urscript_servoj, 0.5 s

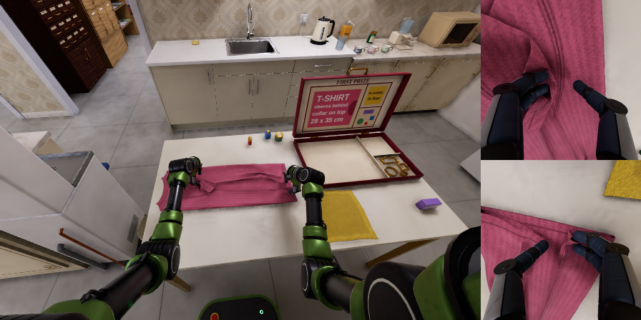R joints 14 10 89 25 -57 143, 621 -310 32, 16 0 -99, -95 -29 -16, 37, tips 0 -28 145, 12 27 146, -12 27 146. L joints -4 24 70 14 -47 157, 716 160 38, 16 0 -99, 92 -35 16, 38, tips 0 28 145, 12 -27 147, -12 -27 147. Torso joints 644. Base. Head -6 49. Camera 112 -8 847, 65 -6 -75, -10 -100 0
servoj([0.2449, 0.1795, 1.5571, 0.4399, -0.9875, 2.4873]) # right
rq_move(179) # right
set_thumb([0.000, -0.028, 0.145]) # right
set_index([0.012, 0.027, 0.146]) # right
set_middle([-0.012, 0.027, 0.146]) # right
servoj([-0.0666, 0.4231, 1.2262, 0.2479, -0.8212, 2.7391]) # left
rq_move(179) # left
set_thumb([0.000, 0.028, 0.145]) # left
set_index([0.012, -0.027, 0.147]) # left
set_middle([-0.012, -0.027, 0.147]) # left
set_torso([0.644])
set_base([0.000, 0.000, 0.0000])
set_head([-0.0989, 0.8511])

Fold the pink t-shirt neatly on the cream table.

servoj([0.2436, 0.1841, 1.5315, 0.4876, -0.8978, 2.4367]) # right
rq_move(180) # right
servoj([-0.0649, 0.4573, 1.1542, 0.2770, -0.7078, 2.6927]) # left
rq_move(180) # left
set_thumb([0.000, 0.028, 0.146]) # left
